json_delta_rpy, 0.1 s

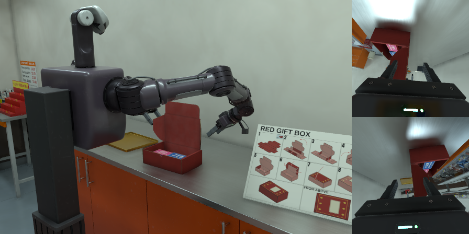R 615 -192 173, -5 74 -67, -100 -1 6, 70. L 616 178 173, -3 -74 -67, 100 0 -5, 70. Base. Camera -665 -1021 620, 75 62 -24, 63 -77 -2

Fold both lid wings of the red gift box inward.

{"right": {"position": {"x": -0.7, "y": 0.0, "z": 0.4}}, "left": {"position": {"x": -0.7, "y": 0.0, "z": 0.4}}}
